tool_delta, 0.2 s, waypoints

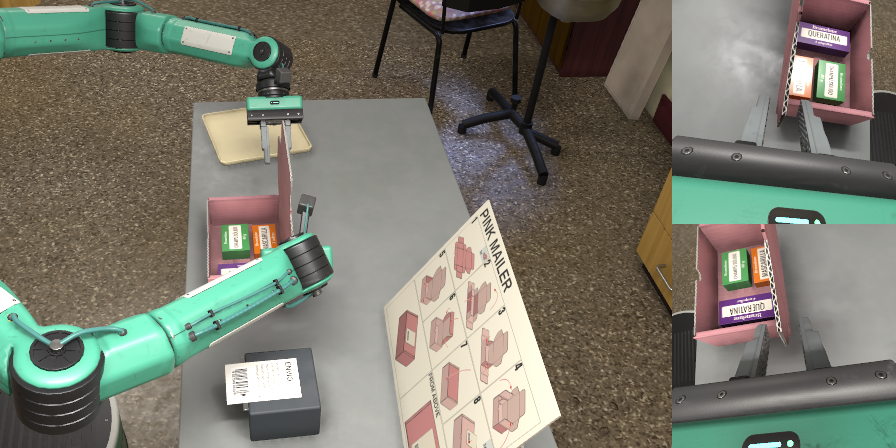R -31 907 935, -10 68 73, 99 1 13, 31. L -73 907 1230, 10 68 -73, -99 0 -14, 29. Base. Camera 1847, 3 66 75, 100 -5 0

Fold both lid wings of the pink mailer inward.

R500501500500500500489 L501499500500500500491 B500500500
